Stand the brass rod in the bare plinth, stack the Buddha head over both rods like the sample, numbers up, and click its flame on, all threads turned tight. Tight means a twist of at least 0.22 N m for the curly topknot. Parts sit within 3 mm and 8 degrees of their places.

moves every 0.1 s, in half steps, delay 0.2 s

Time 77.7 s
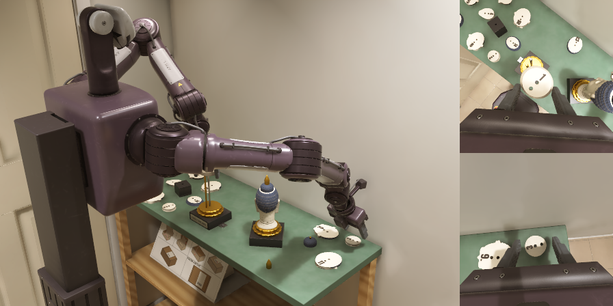C524 R590723595538587533566500425061e532622517 L474682624508593535597500477060e429574645

L497524516503496500500
L498514506
hold
hold
hold
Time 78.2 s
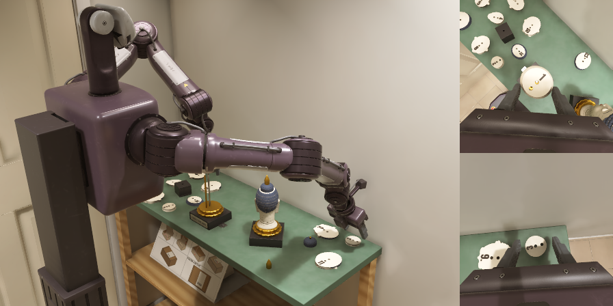C524 R590724595538587533566500425061e532621516 L474686633505593536599500487060e427578649

R496514502 L497502500500502500500
R497530503500498500500 L497506500500504500500
R496536502 L497510500
R498530499 L497514500
R497516500 L496518499
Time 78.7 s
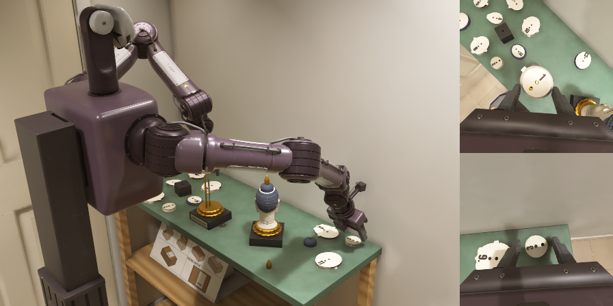C524 R590727596537587533566500425061e532624518 L474687634505593536599500485060e427578649

L496518499
L496512499
hold
hold
hold
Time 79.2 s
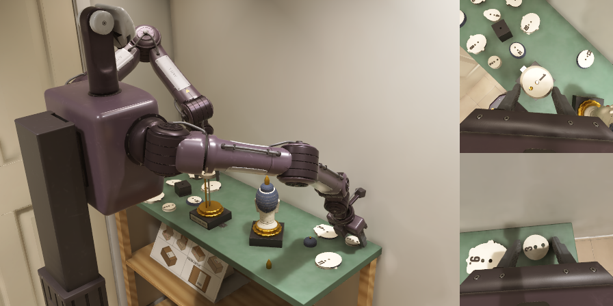C524 R590731596537587533566500425061e531626520 L473691633505593536599500485060e429581649

hold
R496498499
R494498500
R493498502
L497498500
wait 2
R497498500500500500497 L497522500
L497546500498498499500
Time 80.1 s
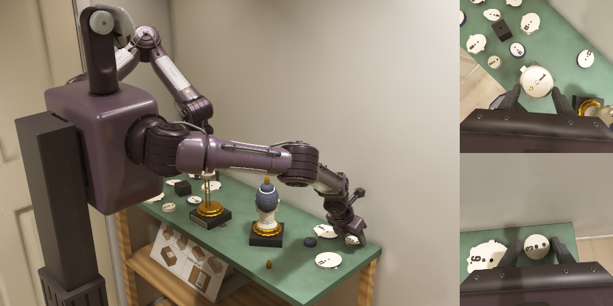C524 R589731596537587533566500425061e531626520 L473691633505593536599500485060e429581649

L498572499e530548497
L500588500500498500500e533568499
L497584500e523580507
R497498500500500500497 L497572500
L497550500
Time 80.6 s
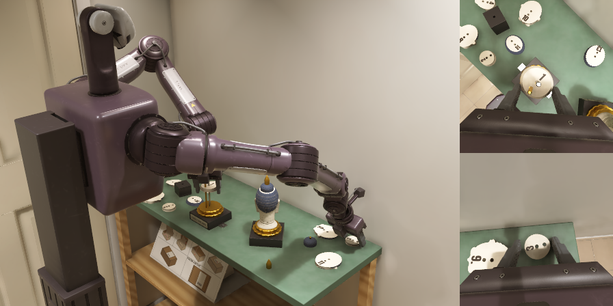C524 R589731596537587533566500425058e531626520 L474706634505593535599500486060e435591649

R497498500500500500497 L496530499e500534506
L496514499
R497498500500500500497 L497504500
hold
R497498500500500500497
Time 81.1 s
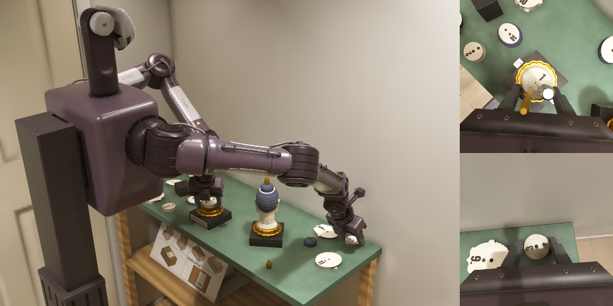C524 R589731596537587533566500425052e532627520 L474719633505593535599500486060e437603650

R497498500500500500493 L497500500500498500514
hold
hold
hold
hold
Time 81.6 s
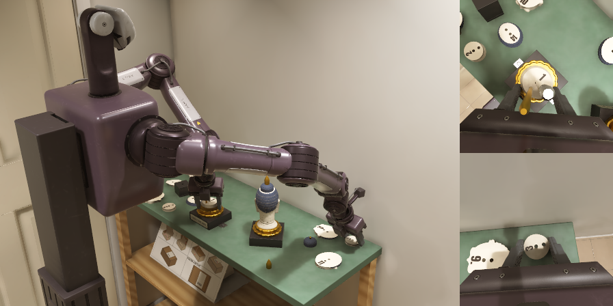C524 R589731596537587533566500425048e531627520 L474719633504593535599500487060e437603650

hold
R497494500 L497496497
R497476500 L496480489
R498452499 L493462478
R497428497 L481448464501498498500
R490416494500502500500 L462440462503492500496
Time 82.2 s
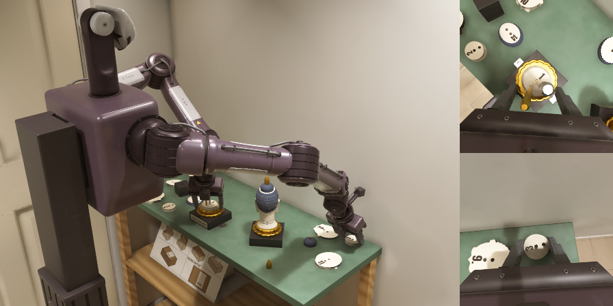C524 R589730596537587533566500425048e532625519 L474717633504593535599500487074e437602650

R466428473500510500500 L426454481504482501500e493466499
R441452449500520500500 L395476504506472500493e487464502
R423476430500526500500 L380494525508464499500e481478513
R412492421500530500500 L384504542510460501500e482480508
R408500417500532500500 L406518569510460504500e473490522
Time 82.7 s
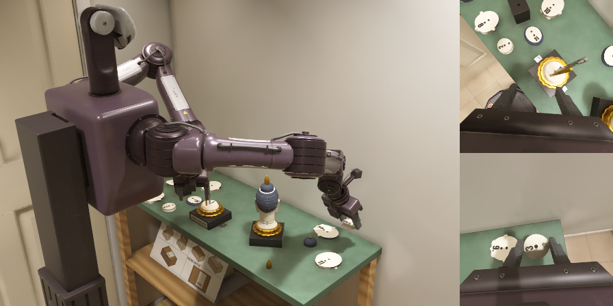C524 R583712590540587530560500420048e533615506 L459705627500592539600500500074e435593650

R406502416499532502500 L431530591510460504496e461508535
R408502417499530502500 L457540601507462504500e460520537
R411504423497528500500 L476542598507468504500e457536540
R426506433498524499500 L486540578506476502500e464548535
R442510447500520500500 L489542552503484503500e482544521
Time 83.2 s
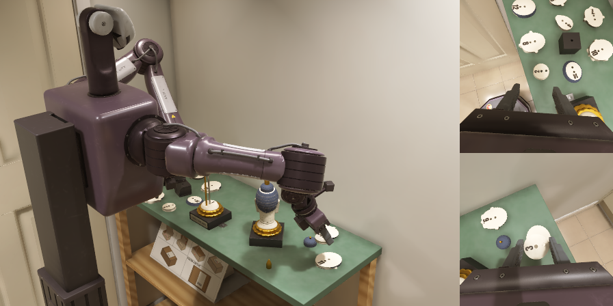C524 R559711568547587518535501406048e529615487 L436712647483588543593500537063e426593657

R464514466499514502500 L495538527503492500500e492544512
R479520482 L496532510e491544511
R489524491500502500500 L497520503500500500500e495530506
R494524495500502500500
R494524498
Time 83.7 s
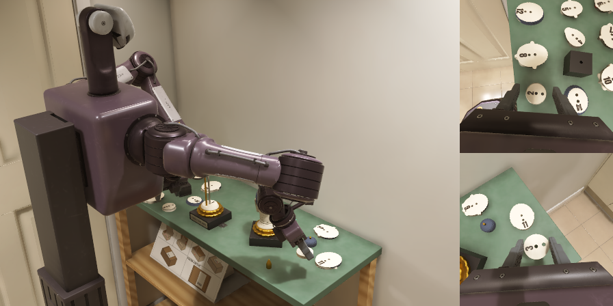C524 R546714556549587510521500402048e527616483 L434723660475587543587500549063e420605663

R496524499
R498522499
R497522500
R497522500
R498524499
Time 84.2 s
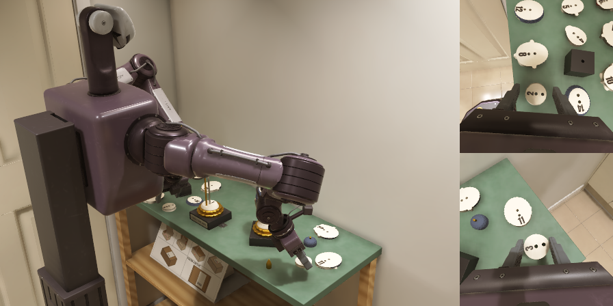C524 R545721555549587509520500402048e527618485 L434723660475587543587500549063e420606663

R497524500
R497522500
R497522500
R497520500
R498512499
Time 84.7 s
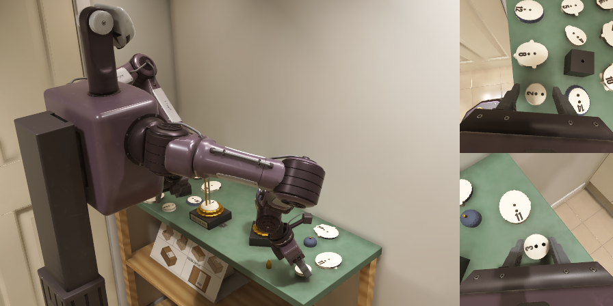C524 R545728555549587510520500402048e528621487 L434723660475587543587500549063e420606663

hold
hold
hold
R497498500500500500513
Re505496510
hold
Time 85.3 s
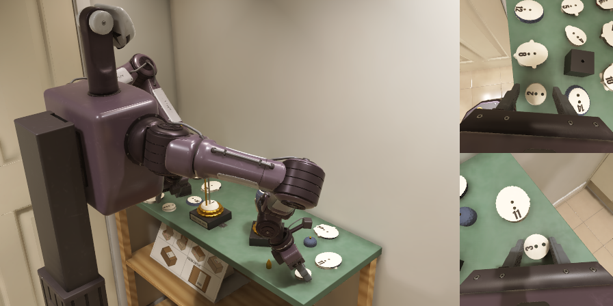C524 R545731555549587510520500402048e528622488 L434723660475587543587500549063e420606663

hold
hold
hold
R491488498 L497492500
R480470496 L497482500
R467452495501494498500
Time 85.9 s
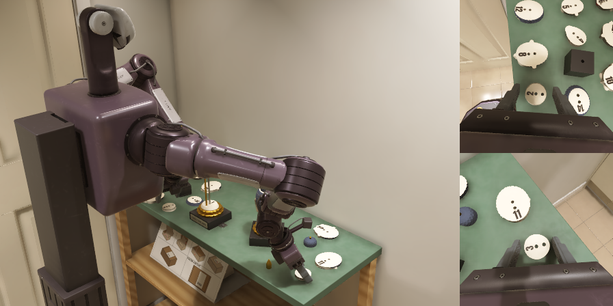C524 R545731555549587510520500402061e529622489 L434723660475587543587500549063e420606663

R460438494501482498500 L498506499
R469446497500468497500 L498516499
R489474501500454497500
R503494505501446498500
R509496508503440497500
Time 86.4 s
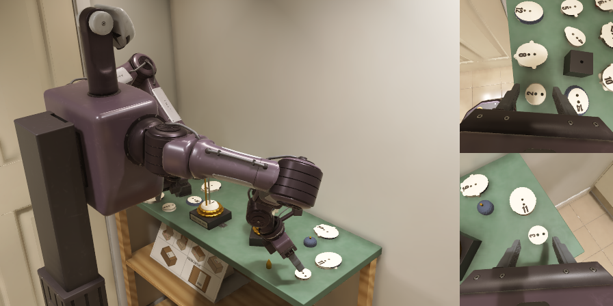C524 R537719554548586517533500406061e525617479 L434723660475587543587500549063e420606664

R509496508503438497500
R508496507504438498500
R506496505504440498500
R505496504503440497500
R505496504501438498500
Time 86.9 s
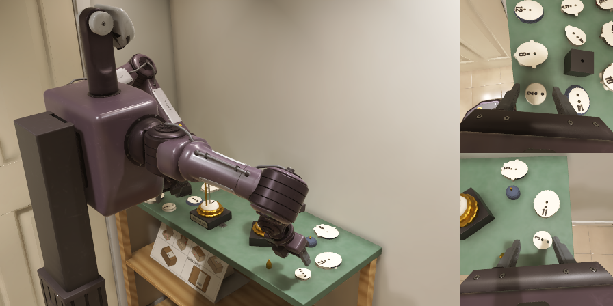C524 R539718556533585541578500437061e515615463 L434723660475587543587500549063e420606664

R503496503503440500500
R503496503503440500500
R502496501503440500500
R503496500503440500500
R501498498502440501500
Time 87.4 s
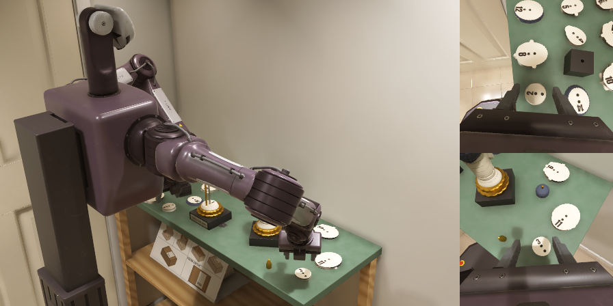C524 R541718557506584554599500490061e513615462 L435723660475587543587500549063e420606664

R501500498502442501500
R501506498503448500500
R500516497503462500500
R497528497502480501500
R496526499500492500500
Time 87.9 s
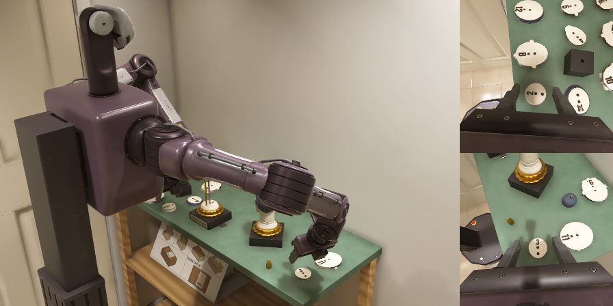C524 R542718556476582551590500543061e521615471 L435723660475587543587500549063e420606664

R497514500
hold
hold
L497516500
L497534500
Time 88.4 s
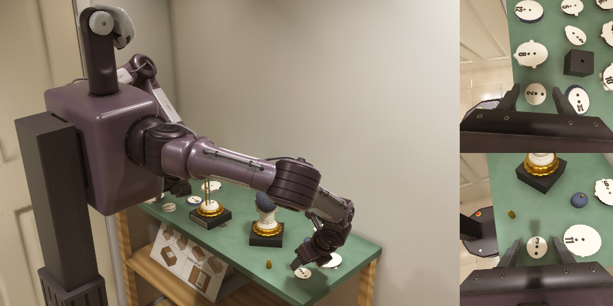C524 R542723556470582549585500552061e524616476 L435723660475587543587500549063e420606664

L497538500e507534498
L497530500e495536503
L497516500e490526505
hold
hold
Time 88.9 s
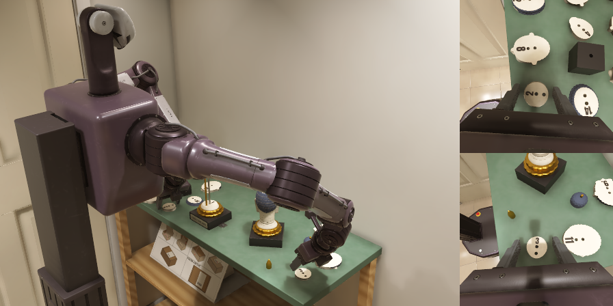C524 R542723556470582549586500552061e524616477 L435731660475587543587501549063e420613663

L498500499501500498497
hold
L497500500
hold
L497498500500500500497
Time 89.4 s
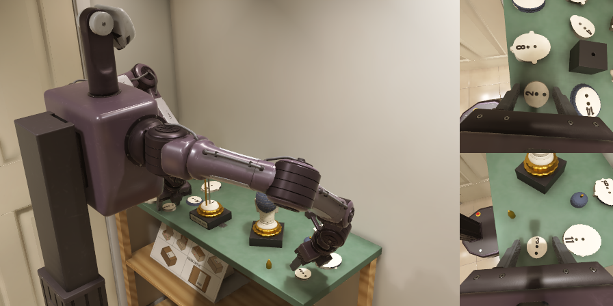C524 R542723556470582549586500552061e524616476 L435731660476587544587500549063e420614664

hold
L497500500500500500497
L497500500
L497500500500500500497
hold
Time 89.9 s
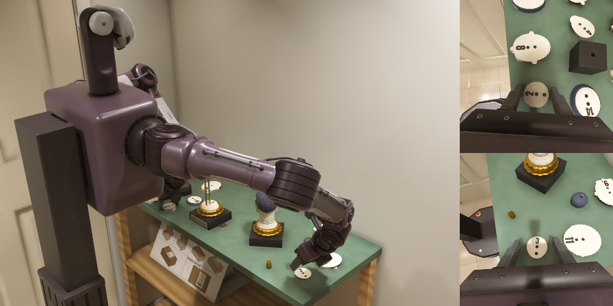C524 R542723556470582549586500552061e524616476 L434731660475587544587500549054e420614664

L497500500500500500497
hold
L497498500500500500497
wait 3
L500478500498506499500
L503454500498516499500
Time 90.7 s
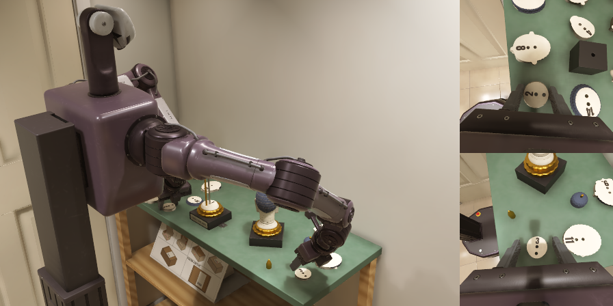C524 R542723556470582549586500552061e524616476 L434731660475586544587500549050e420614664

L507438498500532500500
L513434498500546500500
L520440496500554500500e482444503
L522448493500558500500e480452501
L523454491500558500500e458470511
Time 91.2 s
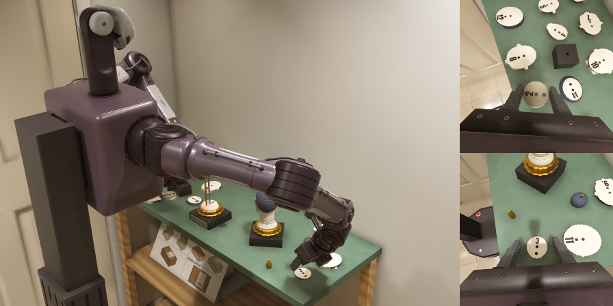C524 R542723556470582549586500552061e524616476 L437717659489587548597500523050e415605665

L523456491500558500500e433492522
L523456488501558498500e406510529
L523454488501558498500e390518526
L522454490500558500500e378526518
L523454488500560500500e369534508
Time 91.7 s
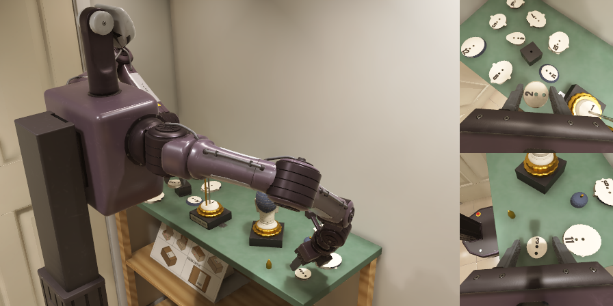C524 R542723556470582549586500552061e524616477 L444705656516587547595500468050e400598670

L522456487500560500500e378526494
L520454486500560500500e393516486
R498498499 L522452484501560498500e412504482
L522456484500560500500
L523458483498560499500
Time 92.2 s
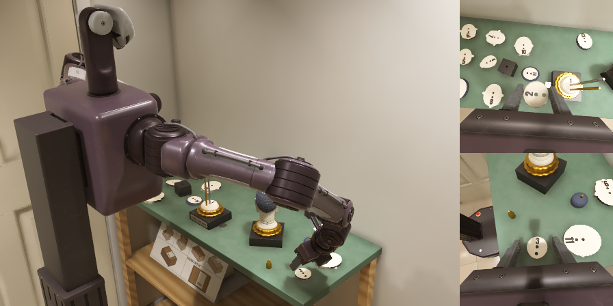C524 R542723556470582549586500552061e524616477 L451692653538587531563500422050e368604671

L524460481498558499500
L524466481500558500500
L527470478500560500500
L529478475500560500500
L532484475500558500500
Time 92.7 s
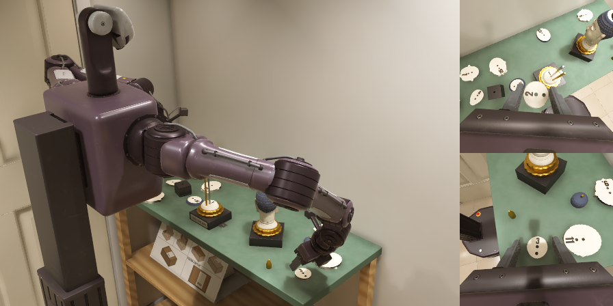C524 R542723556470582549586500552061e524616477 L458682648549587506512500401050e354605666

L534490474500558500500e549478514
L535494472498558499500e553474515
L538498472498558499500
L536502471500558500500
L534506474501550498500
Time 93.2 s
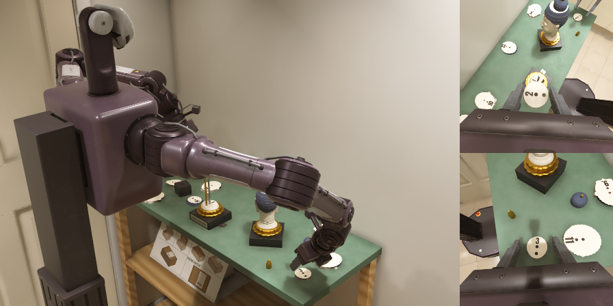C524 R542723556470582549586500552061e524616477 L468679641545587478457500410050e363600669

L526510480500540500500
L513518488500526500500
L505524494498514499500
L498518496
L497504500501500498500
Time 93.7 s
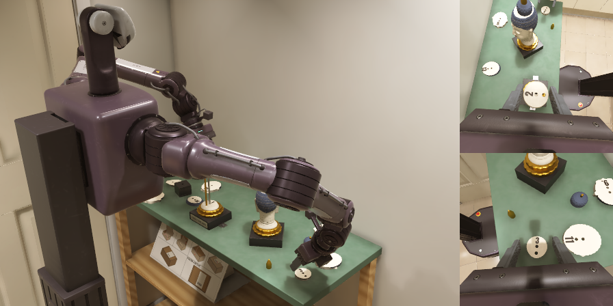C524 R543723556470582549586500552061e524616476 L476682636533587463426500432050e380597671

hold
hold
R498516499 L497502500
R498532499 L497506500
R497536500 L497510500
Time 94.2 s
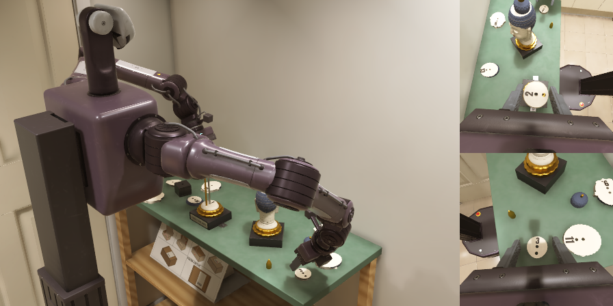C524 R542723556470582549586500552061e524616476 L476684635533587463426500433050e381598672

R497528500 L497514500
R498516499 L496518499
L496518499
R497498500 L497510500
L497504500
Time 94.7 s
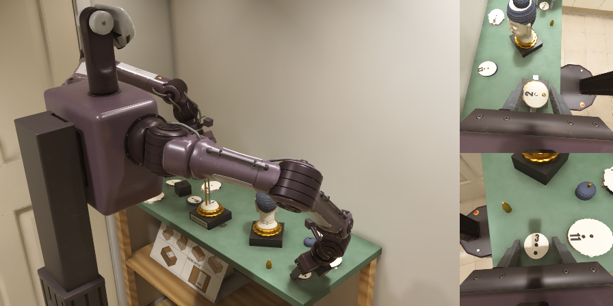C524 R542731556470582549586500552061e525619480 L475688635533587463426500433050e382600672

hold
hold
R497498500500500500497 L497520500
L497546500
L497572500e527526502
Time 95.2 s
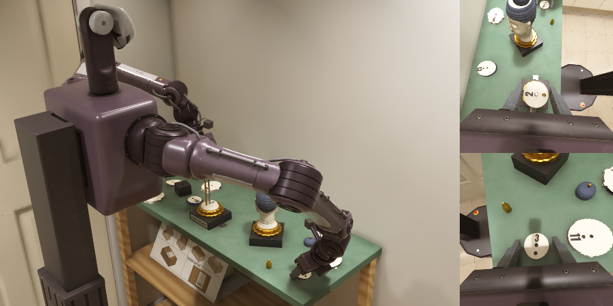C524 R542731556470582549586500552061e525619480 L476689635534587463426500433050e382600672

L497588500e533534502
L497584500e530536502
R498498499500500500497 L497572500e528530501
L496552502500498500500e520526501
R497498500500500500497 L497532500e514518499
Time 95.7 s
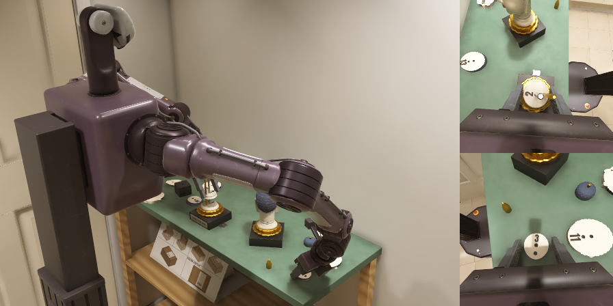C524 R542731556470582549586500552055e525619480 L476710636533587463425500433050e388608673

R497496500 L497514500
R497496500500500500497
L496500502
R497500500500498500497
hold
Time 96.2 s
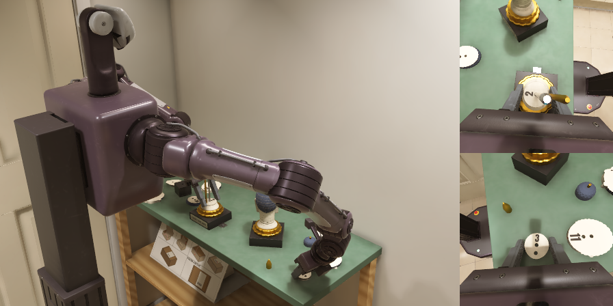C524 R542731556470582549586500552049e525619480 L476716636533587463426500433050e391612672

R498498499498500499497
hold
R497498500
R497498500500500500493 L497500500500500500513
hold
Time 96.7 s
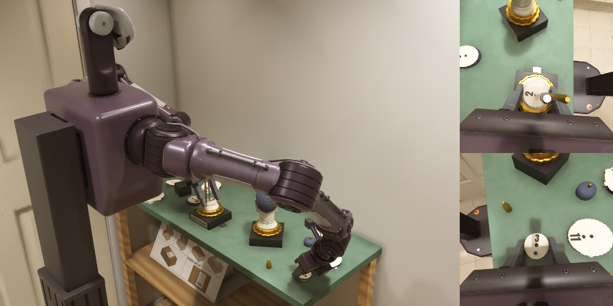C524 R542731556470582549585500552047e525619480 L475716636533587463426500433050e391612672

hold
hold
hold
hold
R497494500 L497496500
R497476500500502500500 L491482508
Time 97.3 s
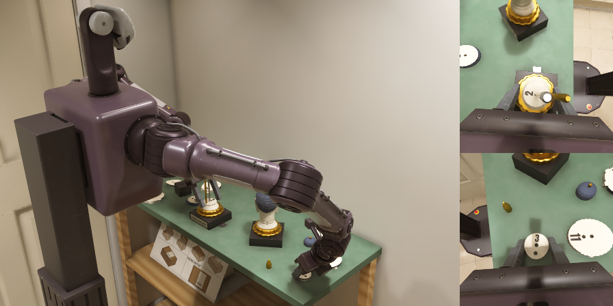C524 R542731556470582549585500552046e525619480 L475716636533587463426499433063e391612672

R493456505500506500500 L481464518
R476438519500512500500 L471452530e452488503
R456428536500518500500 L461448545498496499500e433494500
R434432554500526500500 L454470568498490499500
R422440565500532500500 L449494589498486499500
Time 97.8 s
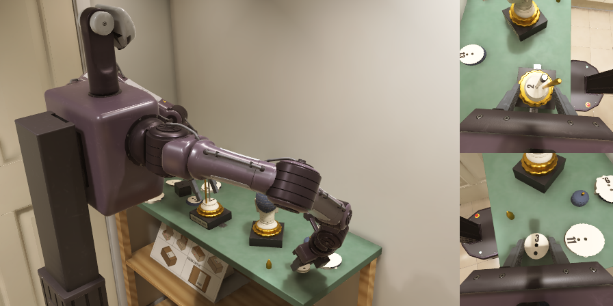C524 R541723558472582550588500548046e523616475 L472710640533587463426500433063e384609673

R420444571500534500500 L449512599497482497500
R420444571502532501500 L449520601497480497500
R418442569503532500500 L448522603497480497500
R417442568500532500500 L446522602498480496497
R417444565500534500500 L447522600498480496497
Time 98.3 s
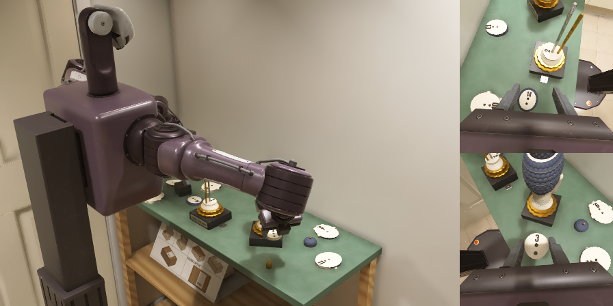C524 R521706575488582556598500521046e519615470 L459708663540585466437499423063e367610671

R418444567500534500500e549488596 L447522600498480496497
R418444567500534500500e552484633 L450520597498482496497
R422446565500534500500e545490661 L452520591500482497500
R428452565500532500500e530496682 L465522568500486497500
R434456564500530500500 L478522544501490498500
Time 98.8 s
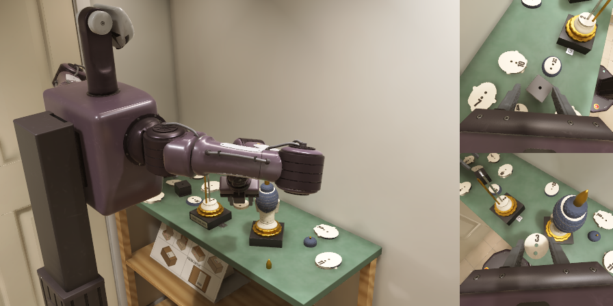C524 R498690594506582557599500489046e530613491 L445714692549583473452500412060e361613669

R441462571500532500500 L486524525500494500500
R446470580500534500500e444454692 L492528509
R454478590500534500500e421428667 L499522502
R465490595500532500500e407422634 L498508499
R478500589500528500500e409432598
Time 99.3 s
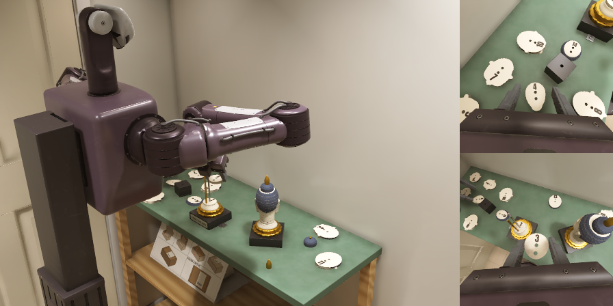C524 R481679615522582553592500461046e527607542 L439722704552582476459499409060e364617670

R486506570502522501500e422452568
R492512546502516501500e445476545
R496522523e468498528
R498522509502502501500e487510515
hold
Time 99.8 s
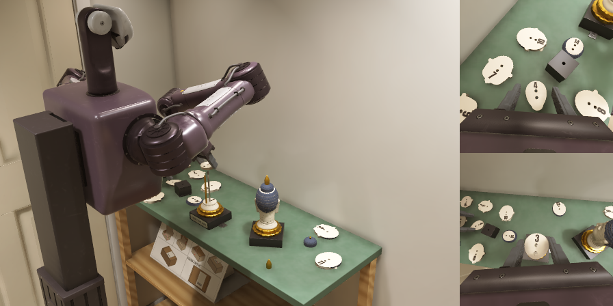C524 R475680637535582546580500440046e505591568 L438723704552582476459500409060e364617670

R500500497500500500500 L500498497
R498498496
hold
hold
hold
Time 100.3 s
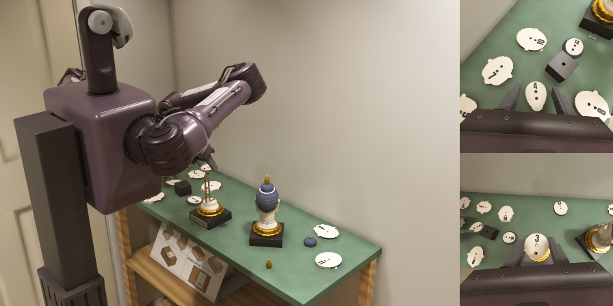C524 R475683638535582545579500439046e504592569 L439723704552582476459499409060e364617670

R501500496 L502496494
R502500494
hold
hold
hold
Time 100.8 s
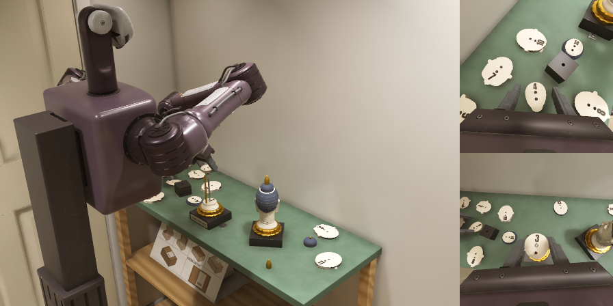C524 R475683638535582545579500439046e504592569 L439723704552582476459500409060e364617670

R500500497500502500500 L498514496
R500504497500504500500 L498530496
R498510499 L501534496
R500514497 L500530497
R500518497 L500516497
R500518497
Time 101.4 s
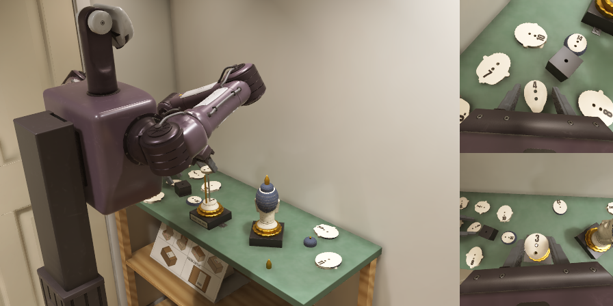C524 R475685638536582545578500437046e503593570 L439729703552582476459499409060e367620670

R501510496
hold
hold
R500520497 L500498497500500500493
R500544497
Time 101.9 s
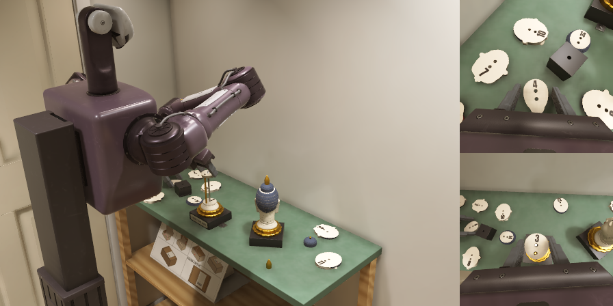C524 R475688638536582545578500437046e503595571 L439731703552582476459499409060e368621670

R500566497
R500580497
R498578496500498500500 L500498497501500498493
R498564496
R498544496e503546500 L498496496500500500493
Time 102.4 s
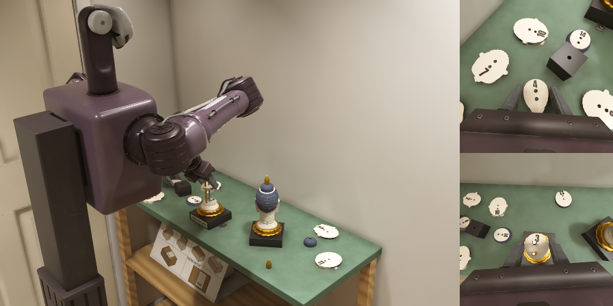C524 R475702638536582544578500437047e502603574 L439731703552582476459499409053e368621670

R498528496e507540495
R501514496
hold
hold
hold
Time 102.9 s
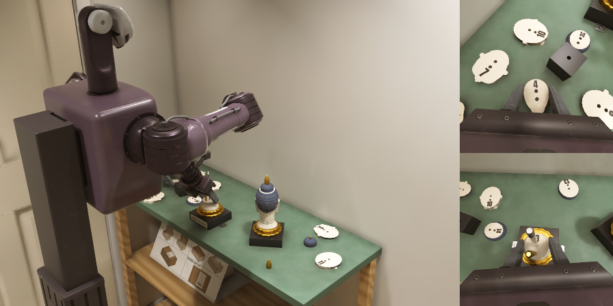C524 R475713638536582545578500438046e502613574 L439731703553582476459500409047e368621670

R500500497500500500513
hold
hold
hold
hold
hold
